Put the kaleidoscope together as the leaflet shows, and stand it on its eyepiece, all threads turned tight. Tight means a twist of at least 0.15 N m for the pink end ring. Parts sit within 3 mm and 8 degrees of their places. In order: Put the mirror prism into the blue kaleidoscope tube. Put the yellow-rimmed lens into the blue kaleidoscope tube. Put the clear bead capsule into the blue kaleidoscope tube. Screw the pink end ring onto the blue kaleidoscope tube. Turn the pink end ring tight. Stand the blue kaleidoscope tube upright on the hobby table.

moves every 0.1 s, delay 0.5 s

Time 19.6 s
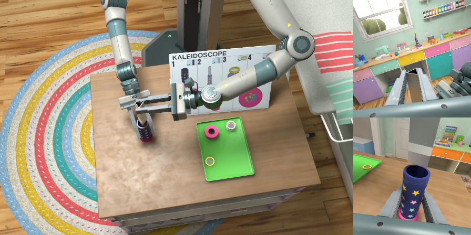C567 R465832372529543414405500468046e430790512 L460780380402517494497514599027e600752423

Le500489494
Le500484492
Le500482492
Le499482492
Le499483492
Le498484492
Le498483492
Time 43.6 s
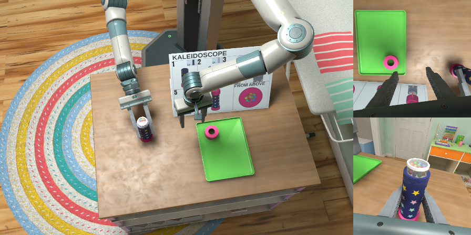C567 R465832372529542414405500468046e430791512 L518819379502600495410499457072e590719408

hold
hold
hold
L499508501e494499496
L499517501
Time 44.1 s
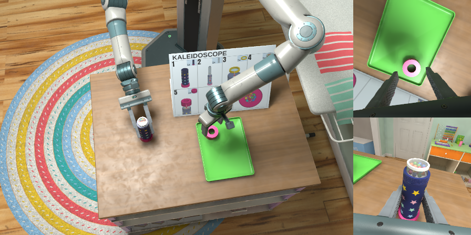C567 R465832372529542414405500468046e430791512 L533833380500600500423501436072e597721412

L499529501499500500500
L499534500
L499530501
L500521501
L500511501
hold
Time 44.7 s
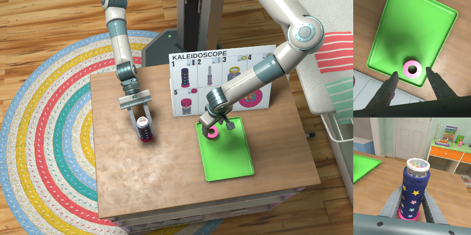C567 R465832372529542414405500468046e430791512 L533836380500600500423501436072e595722411

hold
hold
L500500501500500500460
L500500501500500500460
L500500501500500500460
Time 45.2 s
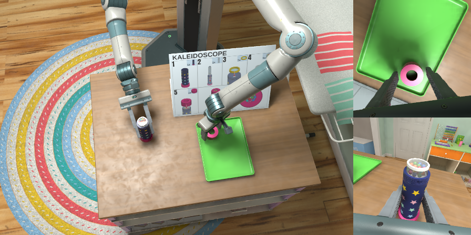C567 R465832372529542414405500468046e430791512 L533846379500600500423500436072e591725409

L500500501500500500490
L500498501500500500490
L498489501500500500490
L494477501
L483459501500496500500
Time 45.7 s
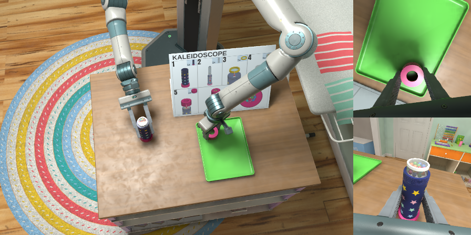C567 R465832372529542414405500468046e430791512 L533846379500600500423500436055e591725409

L471446501500491500500
L457441500500484500500
L447444499500479500500e477486486
L438450499500475500500
L433455499500473500500
L430460500501472500500
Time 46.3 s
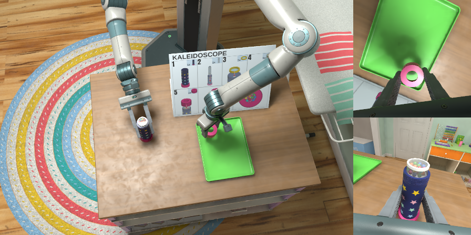C567 R465832372529542414405500468046e430791512 L528835379500600500426500433055e593722410

L428464499500472500500
L425469499500474500500
L424473499500478500500e434491482
L425479499500484500500
L429486500
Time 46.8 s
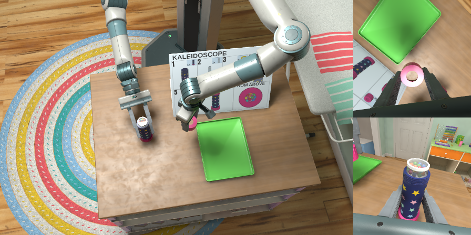C567 R465832372529542414405500468046e430791512 L504814379500600500453500412055e580718403

L445496500499496500500
L463503501
L482506501
L493504501
L498502501500500501500
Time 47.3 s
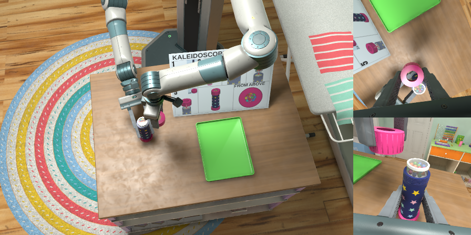C567 R465832372529542414405500468046e430791512 L470803378501600500482501402055e553715395

hold
hold
L501500501
hold
hold
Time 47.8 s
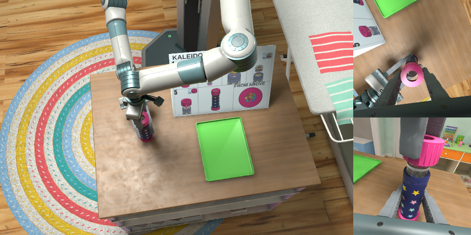C567 R465832372529542414405500468046e430791512 L463804377500600500482500402055e543716395

L501500501
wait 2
L501505502
L501510503
L501514503
L500514502
L500511501
L500509501
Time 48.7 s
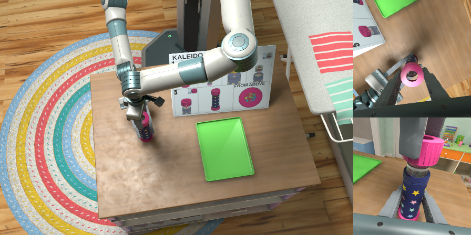C567 R465832372529542414405500468046e430791512 L463804377500600500482500402054e544716395

L500507502
L500506502
L500504501
L500503501500504500500
L500503501500523500500
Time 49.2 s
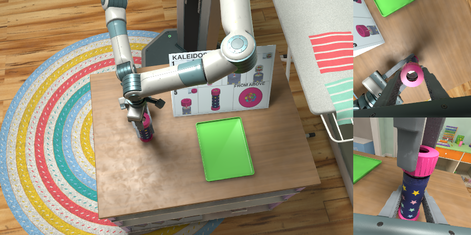C567 R465832372529542414405500468046e430791512 L464809378500600500482500402054e544718395

L500503501500545500500e499499500
L500503501500562500500
L501503501500569500500
L501503501500571500500e500499500
L501503502500571500500
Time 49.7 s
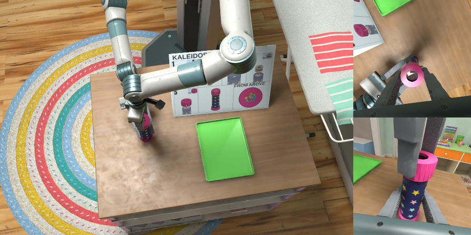C567 R465832372529542414405500468046e430791512 L464810378500600500480500402054e543719395

L501503502500571500500
L501503502500571499500
L501503501500571499500e498500500
L501503501500572499500
L501503501500572499500
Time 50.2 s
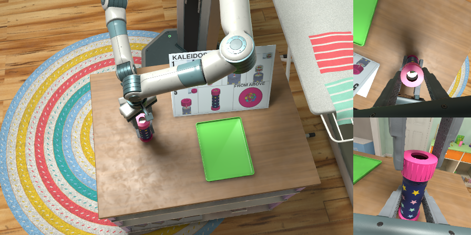C567 R465832372529542414405500468046e430790512 L464810378500600499412499453054e543718395

L502503501500572499500e498499500
Re499502500 L502503501500571499500
L502503501500571499500
L502503501500571499500e498500500
L502503501499572499500
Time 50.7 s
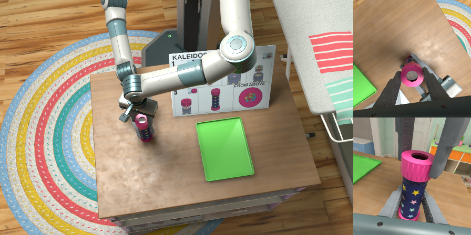C567 R465832372529542414405500468046e430790512 L463811378499600499414500551054e543718395

L502503501499572499500
L502503501499572499500
L502503501499571499500e495498499
L501503500499571499500
L501503501499571499500
